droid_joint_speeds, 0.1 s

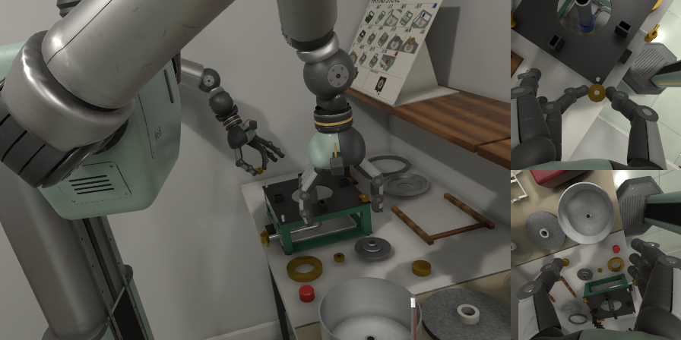R joints 123 14 -117 120 -58 18 17, 409 -31 1093, 0 0 -100, -100 5 0, 99, tips 0 -59 145, 23 58 147, 0 58 147, -23 58 147. L joints 78 128 -111 118 -41 17 120, 228 513 964, 37 -34 -86, -74 -67 -6, 23, tips 0 23 145, 23 -83 143, 0 -18 146, -23 -83 143. Torso joints 842. Base. Camera 338 -659 1448, -9 92 -38, 99 3 -17

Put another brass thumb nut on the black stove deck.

[0.00, 0.00, 0.00, 0.00, 0.00, 0.00, 0.00, 0.21, 0.000, 0.000, 0.000, 0.000, 0.000, 0.000, 0.000, 0.000, 0.000, 0.000, 0.000, 0.000, 0.08, -0.15, -0.22, 0.04, 0.16, -0.19, 0.08, 0.94, 0.000, 0.000, 0.000, 0.000, 0.000, 0.000, 0.000, 0.000, 0.000, 0.000, 0.000, 0.000, 0.000, 0.000, 0.000, 0.00]
